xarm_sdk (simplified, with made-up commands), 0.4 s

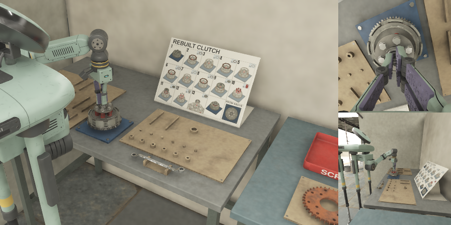R 549 97 122, 0 -1 -100, 27 96 -1, 4. Base. Camera -301 -855 856, 68 50 -53, 61 -79 3
arm.set_servo_cartesian([549.4, 96.6, 122.3, -179.6, -0.1, 164.6])
arm.set_gripper_position(31)
base.move(0.0, 0.0, 0.0)

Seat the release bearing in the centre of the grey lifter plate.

arm.set_servo_cartesian([549.3, 96.5, 112.1, -179.6, -0.1, 164.7])
arm.set_gripper_position(51)
